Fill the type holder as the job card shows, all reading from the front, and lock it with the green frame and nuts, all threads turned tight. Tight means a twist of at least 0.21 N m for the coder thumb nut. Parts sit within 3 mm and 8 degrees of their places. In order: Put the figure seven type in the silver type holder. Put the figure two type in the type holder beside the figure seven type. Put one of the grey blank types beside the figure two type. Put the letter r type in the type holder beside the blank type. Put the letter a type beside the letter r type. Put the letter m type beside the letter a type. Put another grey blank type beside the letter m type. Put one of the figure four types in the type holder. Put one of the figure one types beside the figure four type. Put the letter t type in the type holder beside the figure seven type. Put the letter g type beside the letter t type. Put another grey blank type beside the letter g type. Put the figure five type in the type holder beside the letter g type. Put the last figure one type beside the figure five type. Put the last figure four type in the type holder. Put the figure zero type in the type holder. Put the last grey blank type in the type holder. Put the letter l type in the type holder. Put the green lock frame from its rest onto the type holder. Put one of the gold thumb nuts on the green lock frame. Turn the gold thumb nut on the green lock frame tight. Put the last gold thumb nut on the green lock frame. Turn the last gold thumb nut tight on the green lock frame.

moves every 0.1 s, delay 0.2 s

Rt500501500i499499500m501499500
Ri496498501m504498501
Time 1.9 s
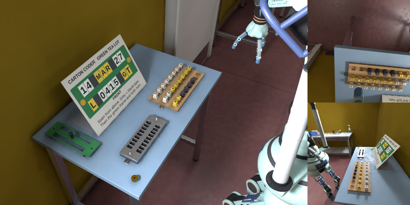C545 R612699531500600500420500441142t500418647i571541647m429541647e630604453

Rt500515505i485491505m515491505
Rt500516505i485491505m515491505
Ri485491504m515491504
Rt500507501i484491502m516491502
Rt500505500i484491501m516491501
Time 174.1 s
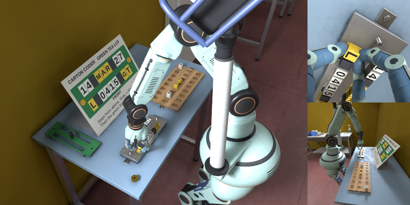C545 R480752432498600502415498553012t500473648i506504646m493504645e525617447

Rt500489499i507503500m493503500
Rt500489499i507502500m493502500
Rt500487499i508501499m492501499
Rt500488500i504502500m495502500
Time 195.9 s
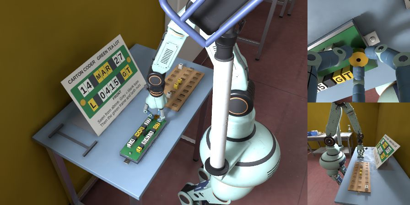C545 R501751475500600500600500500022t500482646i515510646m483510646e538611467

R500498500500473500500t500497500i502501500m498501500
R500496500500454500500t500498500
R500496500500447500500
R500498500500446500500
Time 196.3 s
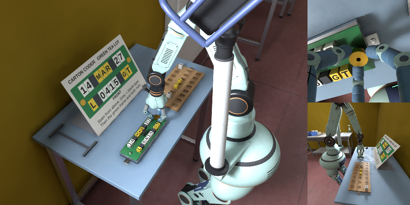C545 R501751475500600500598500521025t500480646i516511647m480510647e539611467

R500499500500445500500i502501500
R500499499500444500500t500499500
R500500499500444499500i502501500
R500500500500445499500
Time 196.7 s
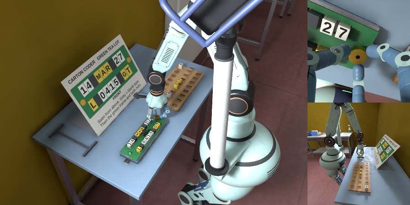C545 R501749475500600501551500586027t500479646i517511646m480511646e540610466

R500500501499446500500i501500500
R500500500499445500500t500499501
R500499500500445500500
R500499500500444500500i501500500
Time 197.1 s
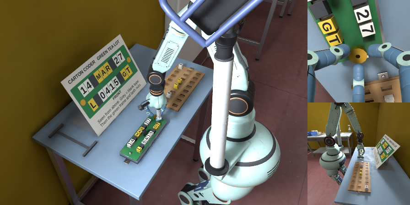C545 R501749475500600500470500595029t500478646i519512647m480511646e540610466

R500500500500445499500
R500500500500445499500
R500500500500444500500
R500500500500444500500
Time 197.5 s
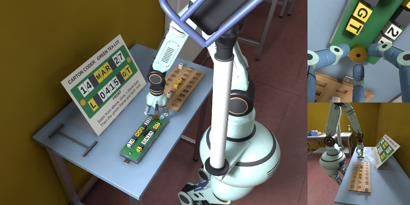C545 R501749475500600500409500542030t500477647i520512647m480511646e540610466

R500499500500445500500
R500499500500445500500
R500500500500444499500
R500500500500445499500
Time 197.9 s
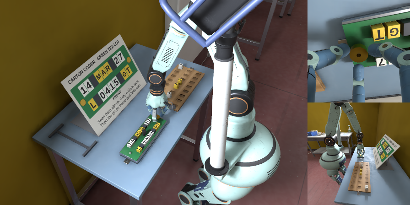C545 R501749475500600500409500459030t500477647i520512647m480511646e540610466

R500500500500445500500
R500500500500444500500
R500501500500445500500
R500503500500445500500
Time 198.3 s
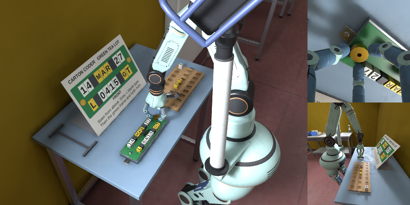C545 R501749475500600500470500405030t500477647i520512647m480511646e540610466

R500503500500445500500
R500503500500448500500
R500502500500467500500
hold
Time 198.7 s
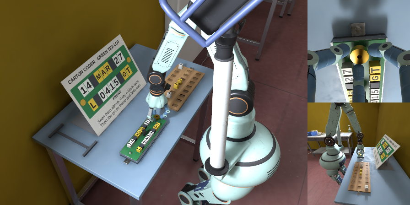C545 R501750475500600500551500414030t500477647i520512647m480511646e539610466

hold
R500500500500500500500
hold
Rt500505500i496497500m504498500
R500500500500502500500
R500500500500505500500t500506500i496497500
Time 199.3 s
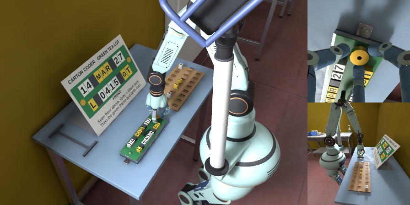C545 R501750475500600500574500432030t500477647i520512647m480511646e539610467

R500500500500509500500t500501500i499500500m501500500
R500500500500515500500t500505497i493497496m506496497
R500500500500530500500t500510495i486493493m512492494
R500500500500546500500t500513493i482491490m516489490
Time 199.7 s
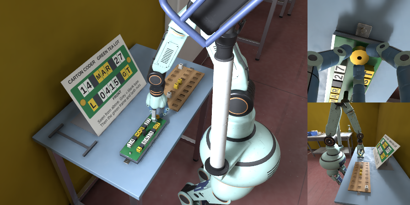C545 R501750475500600500568500427024t500481647i518510647m483510647e539610467

R500500500500553500500i483492491m515490491
R500500500500554500500i483493491
R500499500500555500500t500512495i483494492
R499499500500555500500
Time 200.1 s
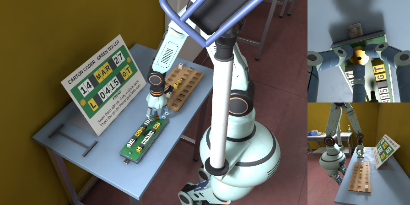C545 R501751475500600500514500401021t500482646i517508646m484510646e539611467

R499499500500554500500m514490492
R499499500501554500500
R499500500501554500500
R499499500500555501500
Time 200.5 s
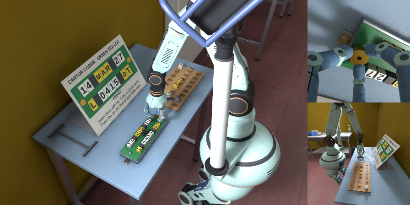C545 R501751475500600500435500424021t500482646i517508646m484510646e539611467

R499499500500553501500i482495492m514490492
R499500501500555500500
R499499501500555500500
R499499501500555501500
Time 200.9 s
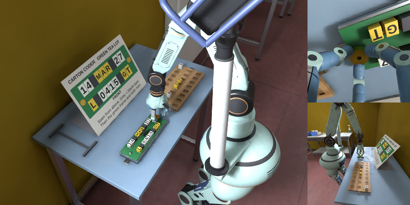C545 R501751475500600500400500495021t500482646i517508646m484510646e539610467

R499500501500554501500
R499499501500554500500
R499499501500555500500
R499500501501554500500
